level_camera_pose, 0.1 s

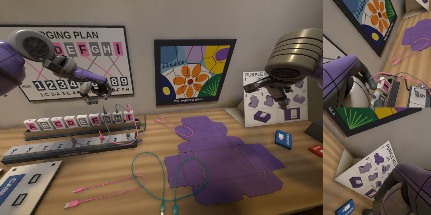R 387 189 329, 60 79 -8, 27 -11 96, 14, tips 15 27 125, 15 67 126, 6 44 74, -10 40 66. L -229 220 382, 0 100 0, -61 0 -79, 11, tips 17 -28 107, 18 -66 108, 6 -43 74, -10 -40 66. Base. Head 0 33. Camera 441, 0 54 84, 100 0 0
R597547332560579492527489596014t500500500i500500500m500500500r500500500 L443555345500600500439500421011t500500500i500500500m500500500r500500500 B500500500 E500500

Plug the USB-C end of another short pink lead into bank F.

Rt500501500i501500500 Lt500501500 B501468490
